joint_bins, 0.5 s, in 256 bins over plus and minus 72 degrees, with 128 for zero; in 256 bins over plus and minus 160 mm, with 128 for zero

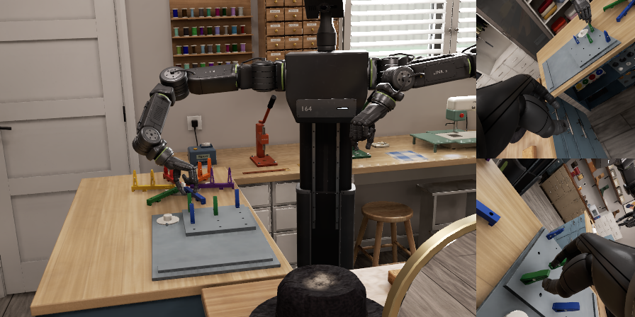R joints 89 85 -120 87 141 -71 -134, 363 -417 88, 19 19 -96, -33 94 13, 12, tips 13 22 104, 13 57 106, 5 36 63, -8 34 55, -18 34 49. L joints 106 57 -106 128 89 -46 10, 422 98 246, 0 0 -100, -47 88 0, 12, tips 13 -22 105, 12 -57 106, 6 -37 62, -9 -33 56, -18 -33 50. Torso joints 872. Base. Camera 1788 1 557, -95 -17 -24, -17 98 -4

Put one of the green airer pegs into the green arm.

123 125 127 124 131 131 123 39 128 128 128 128 128 128 128 128 128 128 128 128 128 128 128 128 128 128 128 128 128 128 37 128 128 128 128 128 128 128 128 128 128 128 128 128 128 128 128 128 128 128
